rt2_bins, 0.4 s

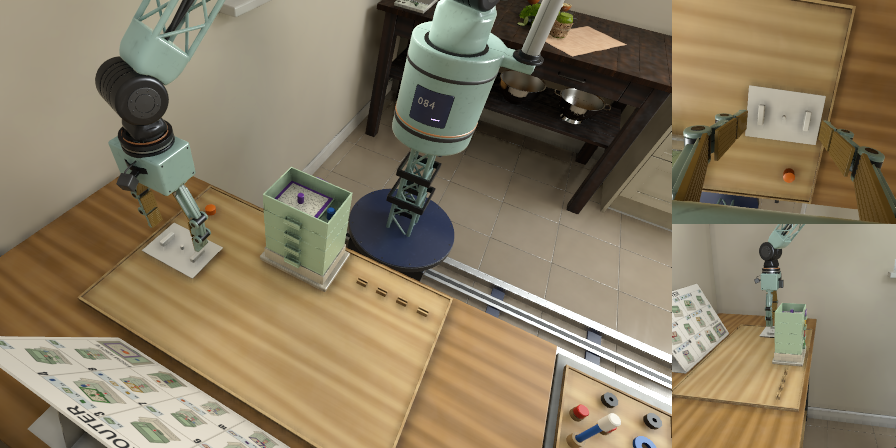R 927 -322 86, -1 0 -100, 0 -100 0, 120. Base. Camera 1316 220 784, -63 -26 -73, -47 88 9

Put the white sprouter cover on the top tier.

0 128 128 119 128 128 128 82 128 128 128
